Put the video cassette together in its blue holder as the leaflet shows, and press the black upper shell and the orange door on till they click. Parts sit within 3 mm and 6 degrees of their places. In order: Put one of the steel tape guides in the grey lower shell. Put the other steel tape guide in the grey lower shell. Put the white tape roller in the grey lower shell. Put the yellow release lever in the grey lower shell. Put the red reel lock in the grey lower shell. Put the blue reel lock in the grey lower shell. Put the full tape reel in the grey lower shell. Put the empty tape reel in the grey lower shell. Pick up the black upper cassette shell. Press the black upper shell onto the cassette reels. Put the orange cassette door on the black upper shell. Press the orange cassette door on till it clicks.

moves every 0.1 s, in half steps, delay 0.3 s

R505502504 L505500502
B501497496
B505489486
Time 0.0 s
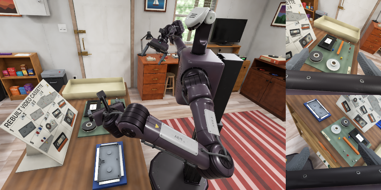C530 R513564467451570449414471543110e573545573 L461592379458531585586484549110e564597322

B510478472
B515466458
B518456446
B519448436
B521444431
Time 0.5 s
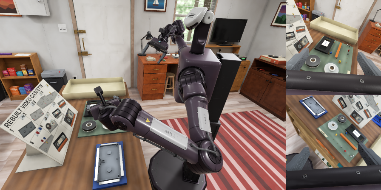C530 R514563473449570451416471546110e578545579 L457592388461531587588484545110e557597328

B523442429
B523442428
B522445431
B521450436
B519456444
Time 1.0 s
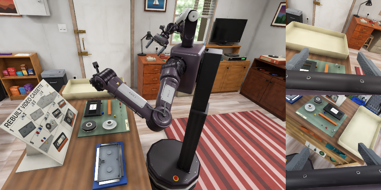C530 R520564529437570466432471567110e607545608 L443591461486531594597484520110e526597370

B516463454
B511473466
B507484480
hold
hold
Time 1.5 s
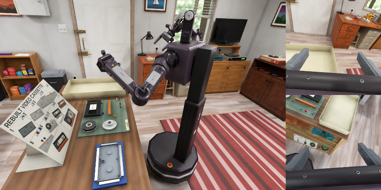C530 R536564570432570480447471580110e638544629 L446591520507531595599484498110e507597415

hold
hold
hold
hold
hold
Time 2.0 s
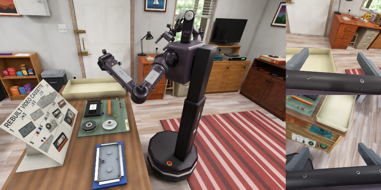C530 R537564571431571482449471581110e643544631 L446592524509531595599483496110e505597422

hold
hold
hold
R506502503500500500500 L507500501500500500500
L510500506497500499500
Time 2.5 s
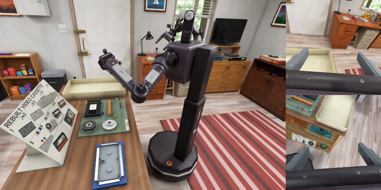C530 R538564573431570482449471581110e644545631 L446591525509531595599484496110e505597423

L512502514494502497500
L517504522491504491500
R506500499 L521508529487504489500e458452507
L524510535479502487500e454446512
L528516533473500485500e451434511
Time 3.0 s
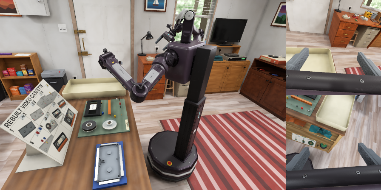C530 R538564573431571482449471581110e644545631 L447592527510534593598482496110e504596423

L527522528468498484500e453418510
L526526518462492482500e457408510
L520530503457484485500e466400510
L509534483454476487500e474390507
L497534463452466488500e487386505
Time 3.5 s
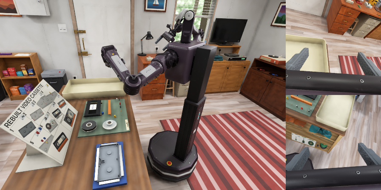C530 R537564573431570482449471581110e644545631 L452597535516555582595468503110e494585425

L488532438453458490500e503382501
L476522417456450495500e522364499
L466512395459442500500e541358495
L466506377463436503500e547380501
L466496366469432506500e548408503
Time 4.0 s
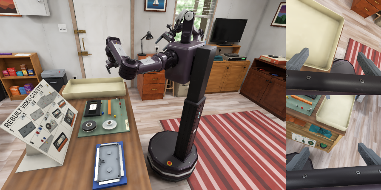C530 R537564573431571482449471581110e643545631 L449606526502584554583469546110e490563427

L467488360474430507500e548428503
L475480358479432507500e546442504
L487478363484436509500e542454506
L498476373487440510500e537464505
L504478388491448509500e526476506
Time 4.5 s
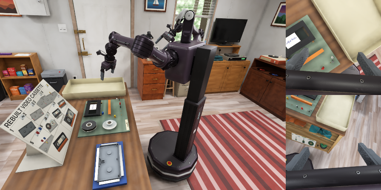C530 R537564573431570482449471581110e644545631 L438605492475595519538491592110e507534423

L509482406493456508500e515484506
L512484427495466507500e503490505
L511490450497476504500e491492508
L509494475499486503500e477498508
L505496493
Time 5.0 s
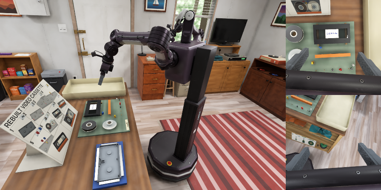C530 R538564573431571482449471581110e643545631 L436599461464593496489500599110e525525421

hold
R507498501
hold
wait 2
L508498502
hold
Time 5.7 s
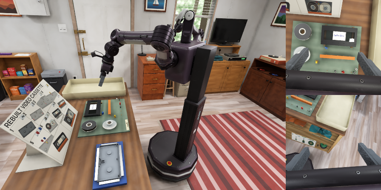C530 R537564573431571482449471581110e643545631 L437598456463593492480500598110e529524420

L508498502
hold
hold
L506508515500504500500
L509518529499510503460
L515532547499516503460
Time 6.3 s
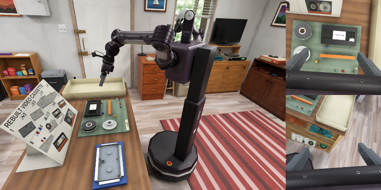C530 R538564573431571482449471581110e644545631 L437598456463593492480500598110e530524420

L520540560499518503460
L525548569501522502500
L529554573501524502500
L536556572500524504460
L541556569500524504460
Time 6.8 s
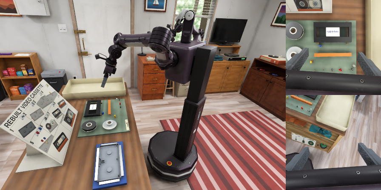C530 R538564573431571482449471581110e643545631 L440605466461592496490501600109e526525420

L542560563502524503460
L543566556502524503460
L541570548501524502461
L537572541501522502500
L530570529502520503500
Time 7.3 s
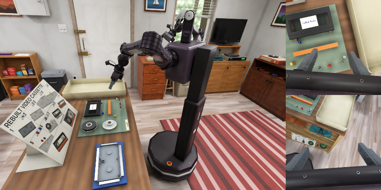C530 R537564573431571482449471581110e643545631 L448619483459591504511501599070e516530420

L523562517502518503500
L515552510501514502500
L510542506501510502500
L506530503501508502500
L503518501
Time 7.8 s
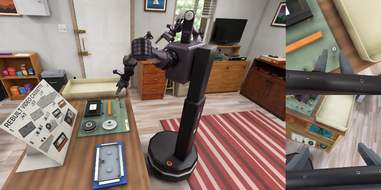C530 R537564573431571482449471581110e643545631 L457641494459590514532500595026e506537422

L503510501
hold
hold
hold
hold
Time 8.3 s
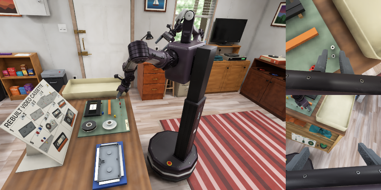C530 R537564573431571482449471581110e643545631 L457648494459590517538500593026e502540423

hold
hold
L502498499
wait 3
L505502502
L507506501
L506510499497500499500
L504514500
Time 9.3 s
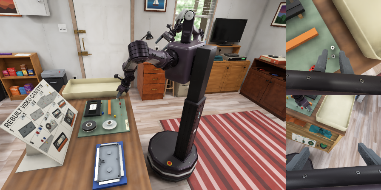C530 R537564573431571482449471581110e643545631 L457648495459590517538500593026e503540422

L503516501500500500500
L502516499
L503512498
L504508500
hold
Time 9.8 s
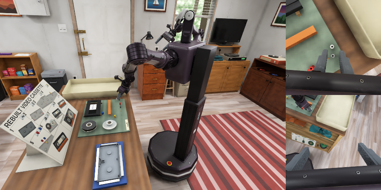C530 R537564573431571482449471581110e643545631 L458651495459590516538500593026e501542423

L503502501
L503500501500500500475
L504500500
hold
hold
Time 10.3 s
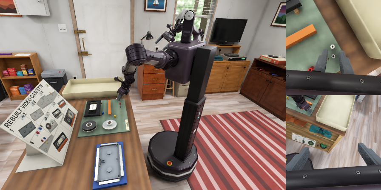C530 R537564573431571482449471581110e643545631 L458653495459590516538500593026e500544423

hold
hold
hold
hold
L503498501
L502482499
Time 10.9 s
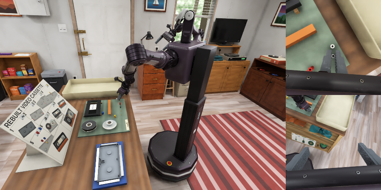C530 R537564573431571482449471581110e643545631 L458653495460590516538500593008e500544423

L500466491
L488458466
L476460440500498500500
L467466420501496502500
L464476408501496502500
L467484404
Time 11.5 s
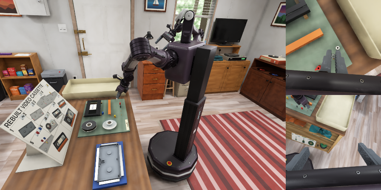C530 R537564573431571482449471581110e644545631 L455646490459590516537500593008e505537423

L469486403498496501500
L474488400
L478490400500496500500
L483494400500496500500
L486494398498496501500
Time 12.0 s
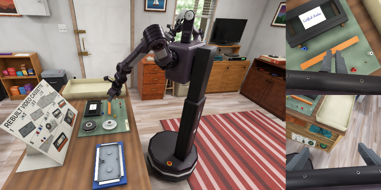C530 R537564572431571482449471581110e643545631 L445640465458590515534500594008e521523423

L491496395
L497496396500496500500
L501496396500496500500
L504498397498496501500
L511498397498496501500
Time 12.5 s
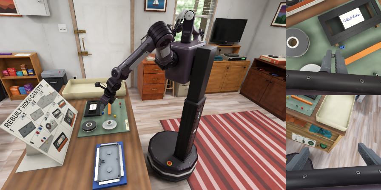C530 R537564573431571482449471581110e644545631 L439639437458590513531500595008e527520423

L517500399
L521500399500496500500
L527500400500496500500e478538478
L531500400498496501500
L537500402498496501500
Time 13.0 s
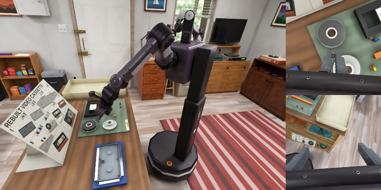C530 R538564573431571482449471581110e644545631 L441638408457590512528500596008e528522422

L543500405500496500500
L547502407500496500500
L549504408
L553504411500496500500
L557504413
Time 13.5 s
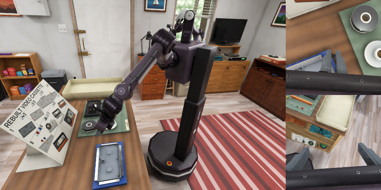C530 R538564573431571482449471581110e644545631 L448638384457590511524500597008e531527418

L560504416498496501500
L564506418497496499500
L564508423499496498500
L560510432500496500500
L553512443
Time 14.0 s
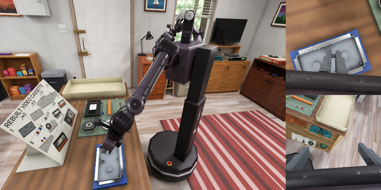C530 R537564572431571482449471581110e644545631 L463640356456590509521500598008e534536412

L545516457500498500500
L535518469
L524518482
L512518493
L507512501
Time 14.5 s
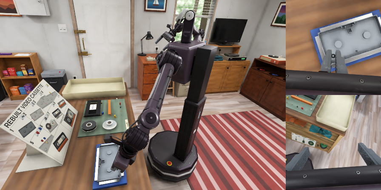C530 R538564572431571482449471581110e644545631 L476643340456590508519500598008e538548408

L505506504
L506504503500498500500
hold
hold
hold
